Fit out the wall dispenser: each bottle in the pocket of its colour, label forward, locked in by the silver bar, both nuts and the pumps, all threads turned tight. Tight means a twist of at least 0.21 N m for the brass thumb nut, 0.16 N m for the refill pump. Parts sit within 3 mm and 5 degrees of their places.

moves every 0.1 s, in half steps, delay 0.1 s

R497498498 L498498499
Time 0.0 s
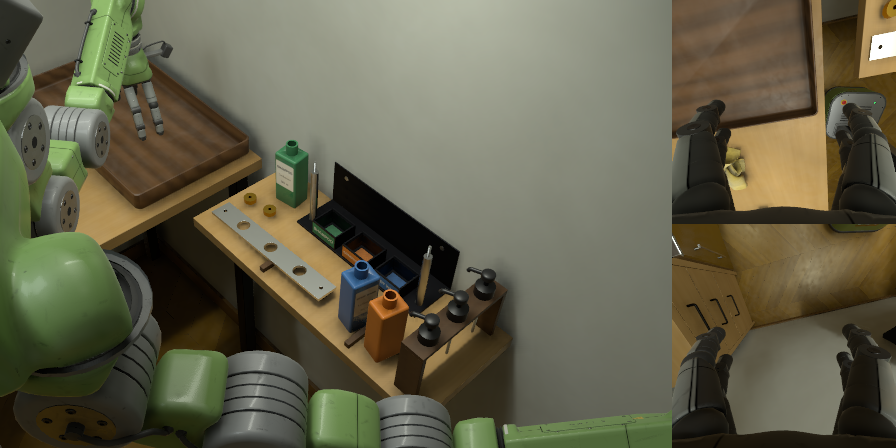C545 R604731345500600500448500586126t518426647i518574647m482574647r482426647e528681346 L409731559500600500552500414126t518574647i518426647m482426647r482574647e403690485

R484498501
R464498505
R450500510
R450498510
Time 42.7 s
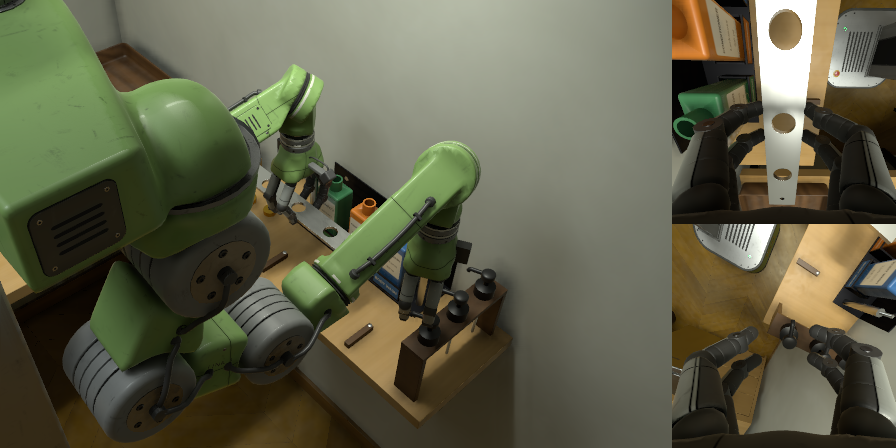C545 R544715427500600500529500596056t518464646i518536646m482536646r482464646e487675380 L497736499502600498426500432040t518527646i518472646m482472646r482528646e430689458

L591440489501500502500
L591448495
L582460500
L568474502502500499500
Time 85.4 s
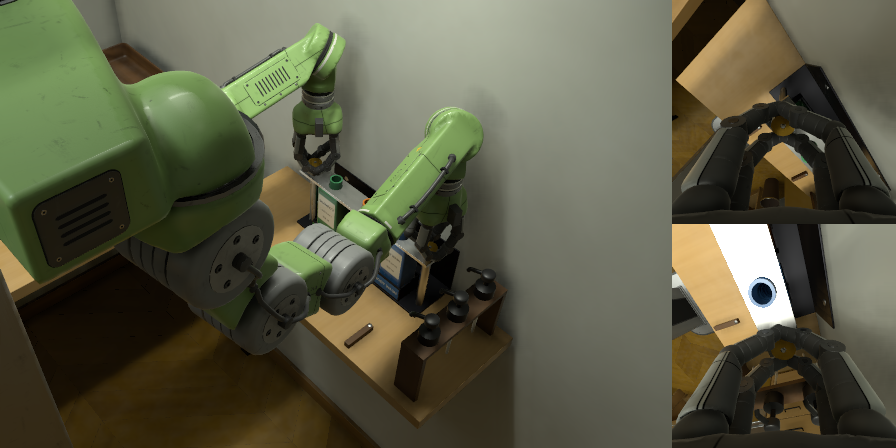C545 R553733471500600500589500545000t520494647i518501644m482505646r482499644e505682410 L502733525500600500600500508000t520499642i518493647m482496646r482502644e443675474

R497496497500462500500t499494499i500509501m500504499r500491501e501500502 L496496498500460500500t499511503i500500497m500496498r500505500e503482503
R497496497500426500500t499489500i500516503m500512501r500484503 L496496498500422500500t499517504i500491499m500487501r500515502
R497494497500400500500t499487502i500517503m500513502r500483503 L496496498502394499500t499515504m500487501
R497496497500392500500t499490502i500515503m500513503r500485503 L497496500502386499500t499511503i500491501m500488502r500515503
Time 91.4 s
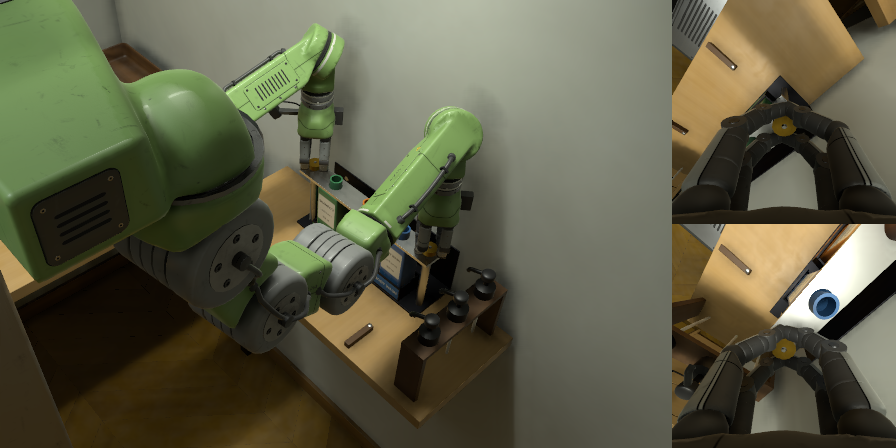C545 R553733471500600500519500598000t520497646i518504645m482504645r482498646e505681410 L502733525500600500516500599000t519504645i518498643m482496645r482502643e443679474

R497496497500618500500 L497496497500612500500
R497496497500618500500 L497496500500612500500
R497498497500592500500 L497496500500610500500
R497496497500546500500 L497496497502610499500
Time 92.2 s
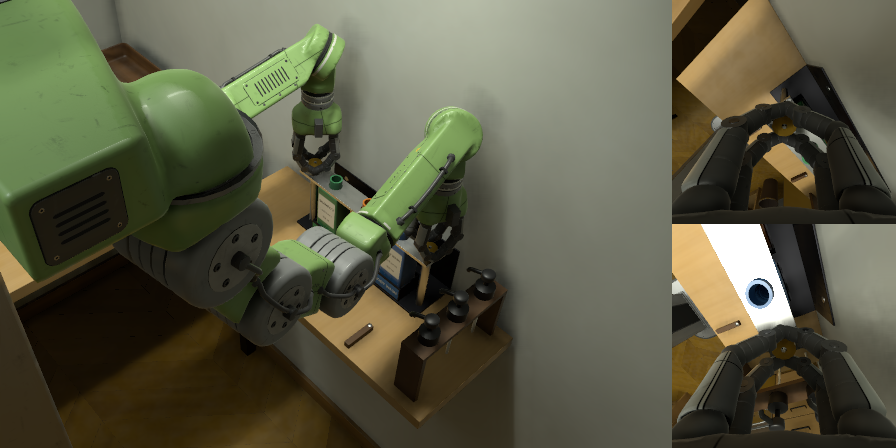C545 R553733471500600499592500540000t520497646i518504645m482504645r482498646e506683411 L502733525500600500600500509000t519504645i518498643m482496645r482502643e443675474

Rt498526483i500464474m500465475r500536473 Lt499480488i500528482m500530480r500473482
R497498497502496499500t498522486i500468478m500468479r500532477 L497496497500494500500t499482490i500524485m500527483r500476485
R497498497502488499500t499509493i500484490m500484490r500515489 L497496497500488500500t499494495i500510494m500512492r500490494
R497496497500462500500t499492500i500505499m500505500r500494499 L497496497500462500500t499507500i500492501m500494499r500508501
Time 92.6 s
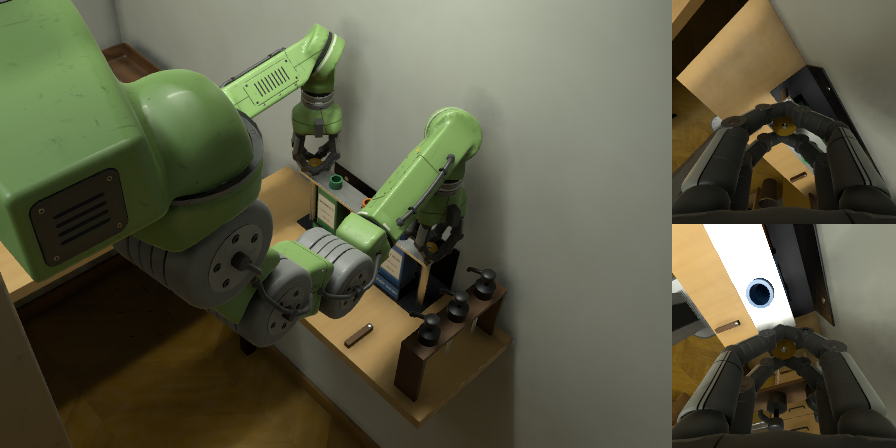C545 R553733471500600500591500542000t520497645i518504645m482504645r482498646e506684410 L502733525500600500599500511000t520505645i518498644m482496645r482502643e443675474

R497498497500426500500t499486501i500513501m500513502r500485501 L499496498499422498500t499512501i500485503m500487501r500515503
R497496497500400500500t499484502i500515502m500514502r500485502 L499496498499396498500t499512502i500483504m500486502r500517504
R497496497500390500500t499488502i500514502m500514502r500486502 L497496497500388500500i500484504m500487503r500516504
R496498498500390500500t499497501i500506501m500506501r500494501 L497498497500386500500m500495502r500508502
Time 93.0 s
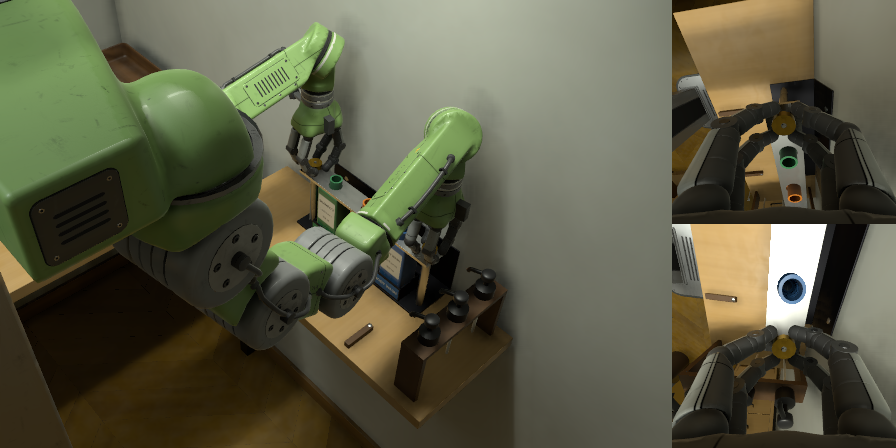C545 R553733471500600500554500584016t519484646i518515646m482514646r482485646e505683410 L502733525500600500576500565015t519516646i518485646m482485646r482515646e443677474

R499498498500390500500i500501500m500502500r500499500 L497500497500386500500i500498500m500500501r500501500
R500498500500390500500t500502500i500498500m500499500 L499500498500388500500i500502499r500497499
R500500497500390500500e501482502 L499500498500388500500t500499500i500503499m500502499e505506503
R497498497500390500500r500501500 L499498498500386500500
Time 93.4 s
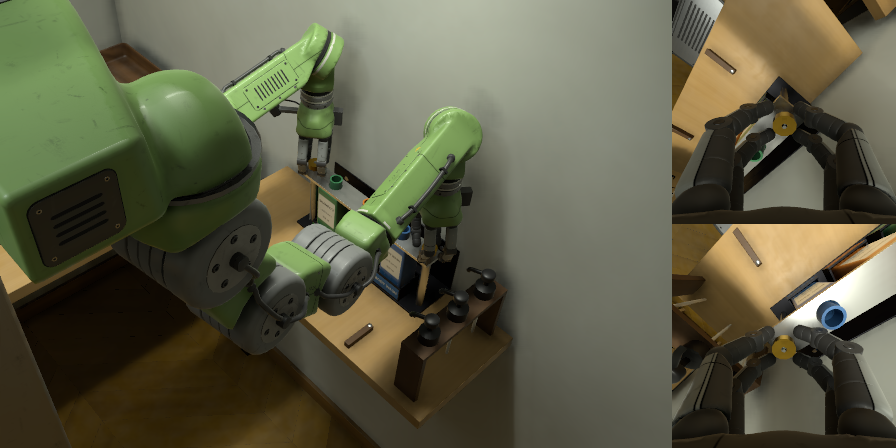C545 R553733471500600500475500597020t518483647i518518646m482518646r482482646e505682410 L502733525500600500502500600020t518518646i518481647m482482647r482518647e443679474

R497498497500392500500 L497498497500386500500r500499500
R497500497500392500500 L497498497500386500500i500501500
R499496498500390500500 L499498498500386500500
R499498498500390500500 L499498498500386500500
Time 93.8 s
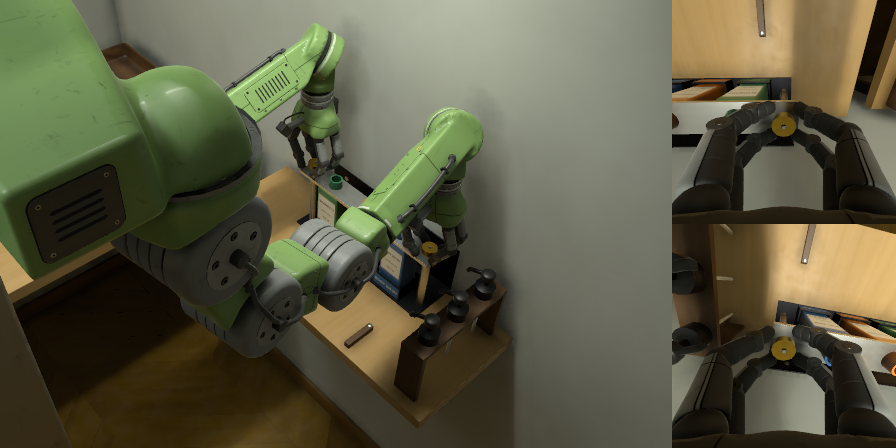C545 R553733471500600500412500548019t518483647i518517646m482517646r482483646e505679410 L502733525500600500427500568018t518517646i518483647m482483646r482517646e444681474

R499498498500390500500 L499498498499386498500
R500498497502390499500 L499498498499386498500
R497498497502390499500 L499498498500386500500
R497498497500390500500 L497498497500388500500
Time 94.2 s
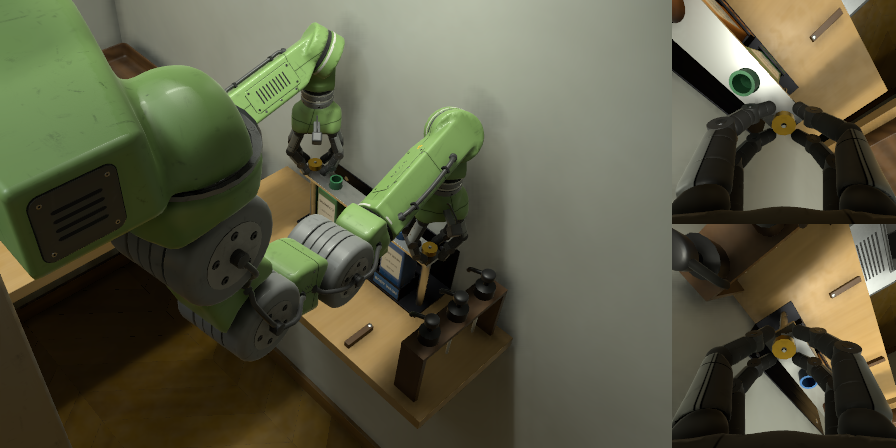C545 R553733471500600500405500469018t518483647i518517646m482517646r482483646e505677410 L502733526500600500401500490018t518517646i518483647m482483646r482517646e444683475

R499498498500390500500 L497498497500388500500
R499498498500390500500 L499498498500386500500
R497498497500390500500 L499498498500386500500
R499498498502416499500 L499498498502412499500
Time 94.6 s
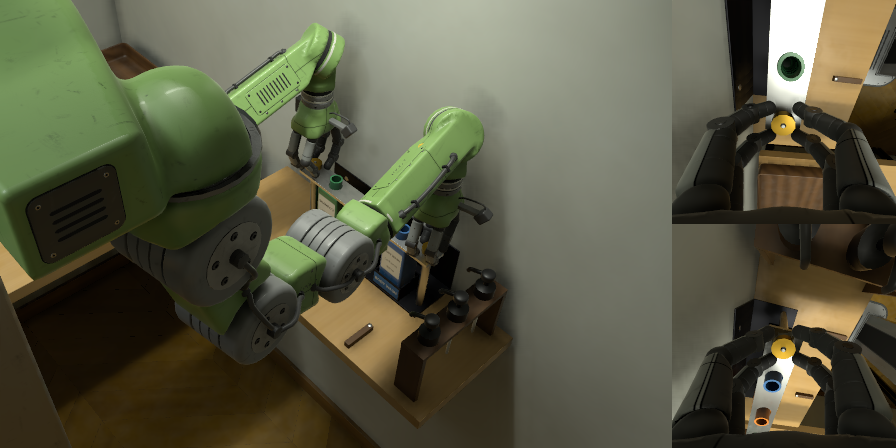C545 R553733471499600500458500409018t518483647i518517646m482517646r482483646e505674410 L502733525500600500441500419018t518517646i518483647m482483646r482517647e444684475

R499498498502458499500 L497498497502456499500
L497498497500488500500
hold
hold
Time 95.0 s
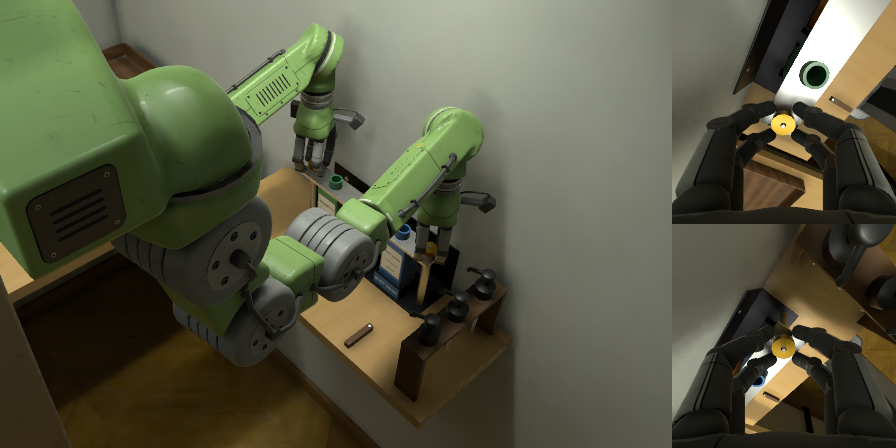C545 R553733471500600500485500401018t518483647i518517646m482517646r482483646e505673410 L502733525500600500468500405018t518517646i518483647m482483646r482517647e444685475

Rt500505500i500496500m500496500r500505500 Lt500496500i500505500m500504500r500495500
hold
Rt500505500i500496500m500496500 Lt500496500i500505500m500504500r500495500
Rt500505500i500495500m500496500r500505500 Lt500496500i500505500m500505500r500495500
Rt500505500m500496500r500505500 Lt500496500i500505500r500495500
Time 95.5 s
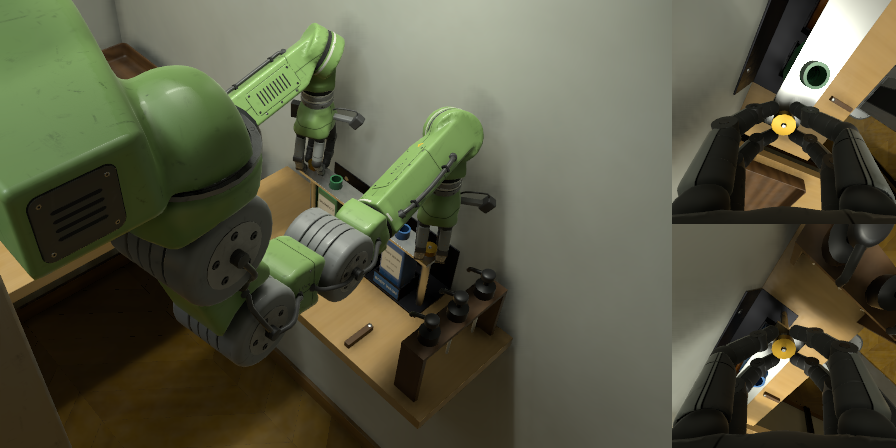C545 R553733471500600500485500401010t518488647i518514646m482514646r482487646e505674410 L502733525500600500468500405010t518513646i518487647m482486646r482513647e444684475

Rt500505500i500495500m500496500r500505500 Lt500496500i500505500m500505500r500495500
Rt500505500i500495500m500495500r500505500 Lt500496500i500506500m500505500r500495500
Rt500505500i500495500m500495500r500505500 Lt500495500i500506499m500505500r500495500
Ri500495500m500495500 Lt500497500i500503499m500503500r500498500
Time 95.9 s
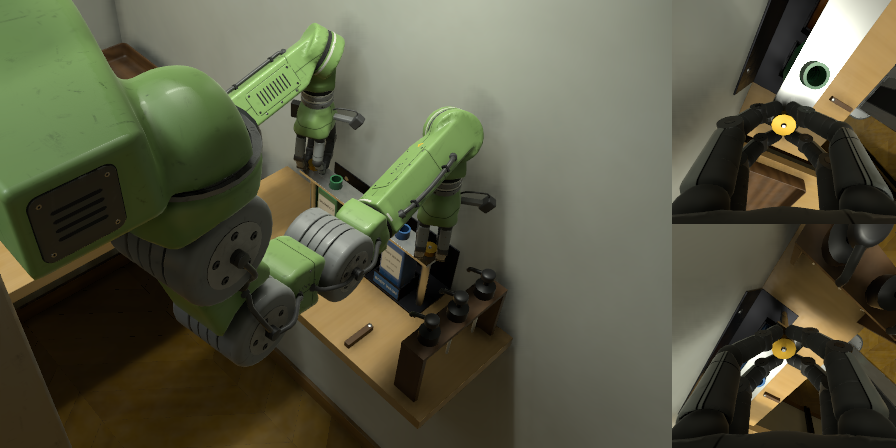C545 R553733471500600500485500401001t518492647i518509647m482509646r482492647e505673410 L502733525500600500468500405001t518509647i518491647m482491647r482508647e444684475

Rt500508496i500491496m500491496r500510496 Lt500487493i500521489m500519490r500480489
Rt500521489i500472484m500473485r500528484 Lt500475485i500537475m500536476r500464475
Rt500528482i500463473m500464474r500538473 Lt500467476i500546461m500545462r500455461
R497498497500502500500t499532476i500457464m500459465r500542463 Lt499471479i500541465m500542465r500460466
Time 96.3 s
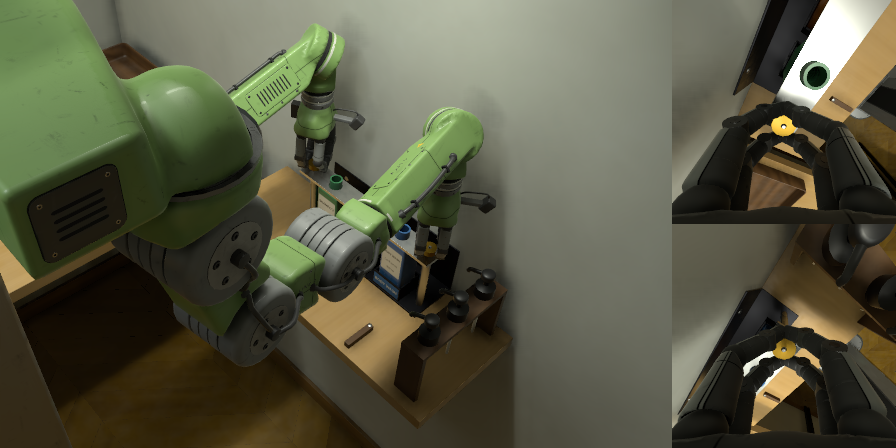C545 R553733471500600500485500401000t519498646i518504645m482503645r482497646e505674410 L502733525500600500468500405000t519503645i518498645m482496645r482502644e444684475

Rt499524484i500466476m500468477r500534475 L497496497500504500500t499475484i500536473m500536473r500465474
R497496497500504500500t498521487i500469480m500472482r500531479 L497496497500506500500t498479487i500532478m500532478r500470479
R499496498500508500500t498522486i500469479m500472481 L497496497500508500500r500470480
R499496498500516500500t498521487i500470480m500472482 L497496497500516500500
